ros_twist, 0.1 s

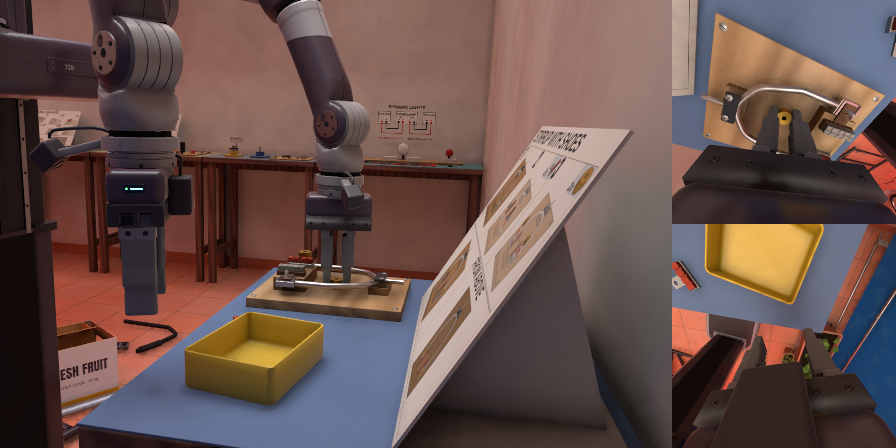R 418 -299 94, 1 0 -100, 48 -88 0, 56. L 505 36 36, 0 0 -100, -94 -33 0, 18. Base. Camera 764 -759 267, -31 93 -18, 95 32 3

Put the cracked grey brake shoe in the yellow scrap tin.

right_twist: {linear: {x: 0.007, y: 0.101, z: 0.009}, angular: {x: -0.03, y: 0.02, z: 0.35}}
right_gripper: {position: 0.056}
left_twist: {linear: {x: 0.001, y: -0.005, z: 0.015}, angular: {x: 0.00, y: 0.00, z: 0.00}}
left_gripper: {position: 0.000}
cmd_vel: {linear: {x: 0.000, y: 0.000}, angular: {z: 0.00}}
